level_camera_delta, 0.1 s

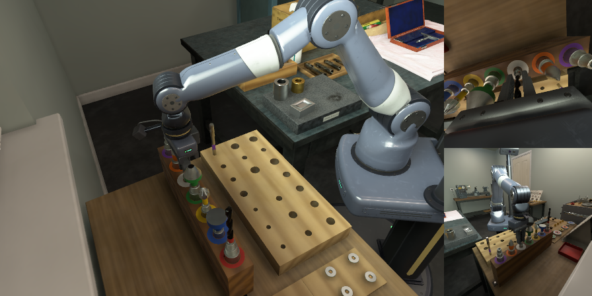R -129 558 545, -1 100 0, -45 0 89, 19. Base. Camera 1506, -4 67 74, 100 6 0

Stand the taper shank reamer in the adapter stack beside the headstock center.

R500492500 B500500500
